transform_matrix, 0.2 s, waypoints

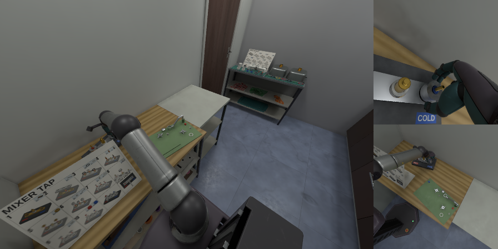R 816 -48 81, 1 -1 -100, 100 -4 1, 53, tips 15 12 125, 24 80 125, 7 80 125, -10 41 59, -22 41 54. Base. Camera -3 90 756, 46 -56 -68, -77 -64 0
matrix: 0.043 0.999 0.007 0.816 0.999 -0.043 -0.007 -0.048 -0.007 0.007 -1.000 0.081; gripper: 0.053; thumb: 0.015 0.012 0.125; index: 0.024 0.080 0.125; middle: 0.007 0.080 0.125; ring: -0.010 0.041 0.059; little: -0.022 0.041 0.054
base: 0.000 0.000 0.000

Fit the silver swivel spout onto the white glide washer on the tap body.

matrix: 0.043 0.999 0.003 0.808 0.999 -0.043 0.000 -0.055 0.000 0.003 -1.000 0.121; thumb: 0.016 0.013 0.125; index: 0.023 0.081 0.125; middle: 0.007 0.081 0.125; ring: -0.010 0.040 0.065; little: -0.021 0.039 0.059
base: 0.000 0.000 -0.001
